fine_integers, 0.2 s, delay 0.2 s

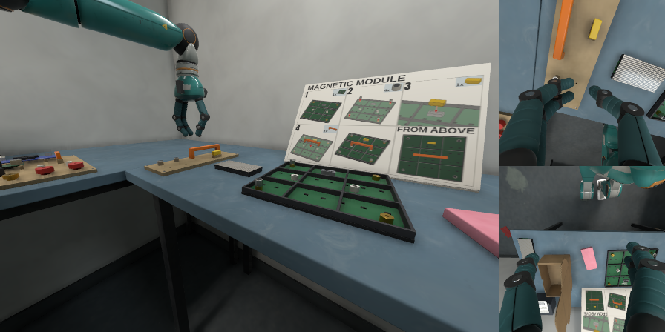R 290 -150 1085, 0 0 -100, 0 100 0, 126, tips 0 -75 146, 12 74 147, -12 74 147. L 512 470 908, 0 0 -100, 19 -98 0, 21, tips 0 19 146, 12 -19 146, -12 -19 147. Base. Head 33 16. Camera 172 50 941, 81 52 -27, 54 -84 0
28970,-14977,108466,-2,31403,7,12610,0,-7489,14559,1151,7362,14674,-1152,7362,14674,51247,47026,90774,31250,2991,54,2128,0,1925,14569,1151,-1918,14635,-1151,-1906,14673,0,0,0,5688,2726

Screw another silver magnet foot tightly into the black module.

29006,-14994,108456,2,31404,-6,12610,0,-7487,14559,1152,7360,14675,-1151,7360,14675,48785,52276,89117,30248,8506,57,2105,0,1922,14575,1151,-1892,14629,-1151,-1929,14691,5,9,0,5662,2725
